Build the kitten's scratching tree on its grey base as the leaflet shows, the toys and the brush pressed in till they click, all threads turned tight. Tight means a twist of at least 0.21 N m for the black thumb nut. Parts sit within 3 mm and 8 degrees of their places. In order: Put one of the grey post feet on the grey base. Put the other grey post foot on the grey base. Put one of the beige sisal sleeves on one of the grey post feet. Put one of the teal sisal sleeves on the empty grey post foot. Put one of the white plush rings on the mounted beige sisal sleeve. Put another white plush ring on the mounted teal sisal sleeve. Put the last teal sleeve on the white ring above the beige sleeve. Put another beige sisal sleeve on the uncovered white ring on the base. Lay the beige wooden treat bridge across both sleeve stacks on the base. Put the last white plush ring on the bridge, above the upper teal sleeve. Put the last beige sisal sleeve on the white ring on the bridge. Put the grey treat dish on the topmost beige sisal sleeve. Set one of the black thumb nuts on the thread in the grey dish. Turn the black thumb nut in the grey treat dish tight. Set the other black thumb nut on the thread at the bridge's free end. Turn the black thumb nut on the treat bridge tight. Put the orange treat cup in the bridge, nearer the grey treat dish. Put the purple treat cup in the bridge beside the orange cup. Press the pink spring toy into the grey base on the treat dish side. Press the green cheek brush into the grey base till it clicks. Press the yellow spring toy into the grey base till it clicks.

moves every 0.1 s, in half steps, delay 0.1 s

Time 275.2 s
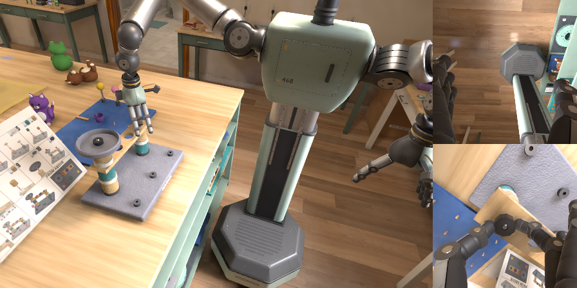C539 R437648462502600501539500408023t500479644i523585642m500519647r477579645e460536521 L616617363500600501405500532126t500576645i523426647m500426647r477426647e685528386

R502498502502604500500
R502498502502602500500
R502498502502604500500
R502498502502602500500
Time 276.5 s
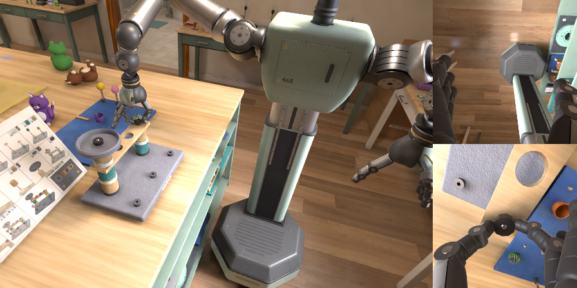C539 R437648462502600501403502476023t500478645i523585642m500518646r477579645e459544524 L616617363500600501405500532126t500576645i523426647m500426647r477426647e685528386

Rt500499500m500501500
R504498503500502500500
R504498503500500500500t500499500m500501500
R502498502500490500500
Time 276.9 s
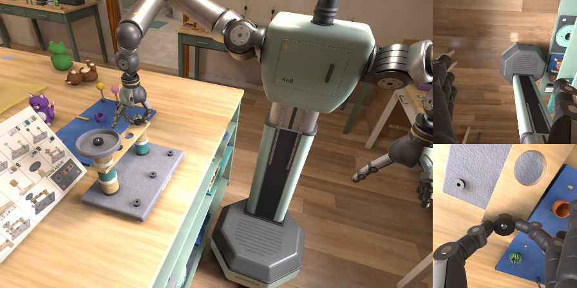C539 R437648462502600501403502478026t500476645i523585642m500520647r477579645e459544524 L616617363500600501405500532126t500576645i523426647m500426647r477426647e685528386

R502498502498454500500t500497500m500502500
R502498500498416500500t500494500i500506496m500507500r500508496
R504498501498398500500i500509494m500506500r500514492
R502498500498394500500t500497500i500513491r500516490
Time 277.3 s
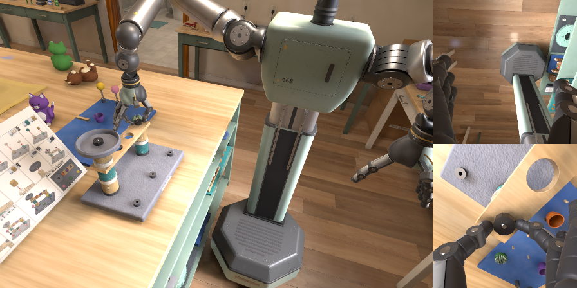C539 R437648463502600501415502448031t500474645i523586642m500523647r477580644e459542524 L616617363500600501405500532126t500576645i523426647m500426647r477426647e685528386

R502498500498394500500i500512491r500513491
R502498502498396500500t500501500r500511492
R504498503498396500500i500505495
R504498503498394500500i500503497r500505496
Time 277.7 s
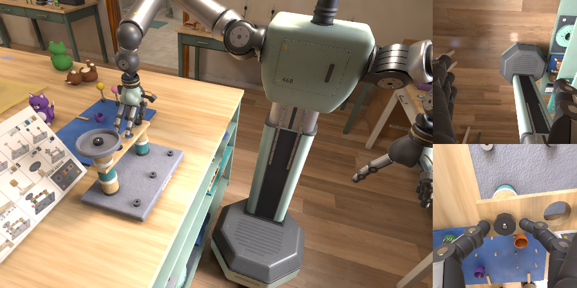C539 R437648463502600501476502403038t500471645i523599632m500527647r477597634e460540522 L616617363500600501405500532126t500576645i523426647m500426647r477426647e685528386

R502498500498396500500r500503498
R502498500498396500500i500504496
R502498502498394500500i500504496e505478485
R502498502498396500500
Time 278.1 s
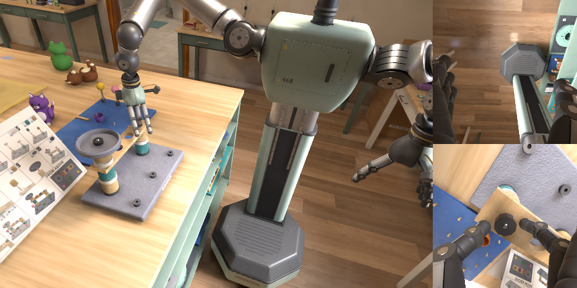C539 R437648463502600501552500415037t500472645i523599632m500527647r477602629e460536520 L616617363500600501405500532126t500576645i523426647m500426647r477426647e685528386

R502498500498394500500
R504498501498394500500
R504498503498396500500
R502498502498398500500
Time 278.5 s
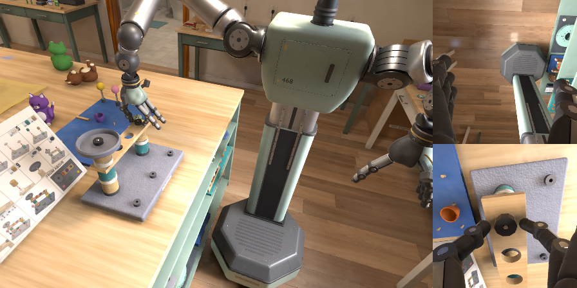C539 R437648463502600502597499477037t500472645i523599632m500527647r477602629e461532517 L616617363500600501405500532126t500576645i523426647m500426647r477426647e685528386

R502498500498396500500
R502498500498394500500
R504498503498396500500
R504498503498396500500
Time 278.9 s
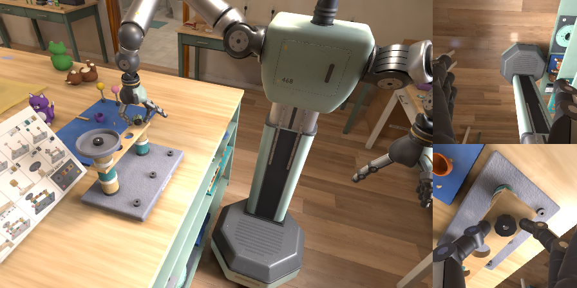C539 R437648462502600502585498552037t500472645i523599632m500527647r477602629e462528514 L616617363500600501405500532126t500576645i523426647m500426647r477426647e685528386

R502498502498396500500
R502498500498394500500
R502498500498396500500
R502496500496394499500
